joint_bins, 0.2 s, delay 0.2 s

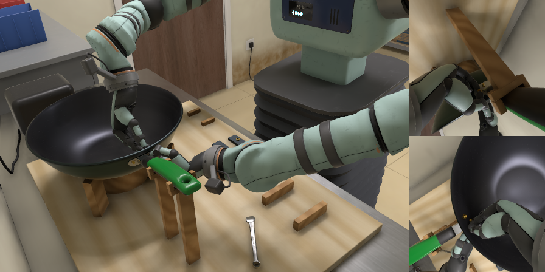R joints 72 36 -56 76 107 -83 152, 577 -18 1018, 1 89 -46, 26 -45 -86, 0, tips 11 39 103, 18 41 105, 3 40 104. L joints 71 43 -91 84 -110 -21 28, 578 -3 1004, 49 -75 44, -9 46 88, 1, tips 15 -29 91, 16 -48 92, 5 -36 62. Torso joints 300. Base. Camera 832 484 1397, -52 -65 -56, -75 66 -7

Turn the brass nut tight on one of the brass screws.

128 128 128 128 128 128 128 0 128 128 128 128 128 128 128 128 128 88 113 173 119 131 124 42 0 128 123 126 128 129 127 128 128 127 128 128 128 128
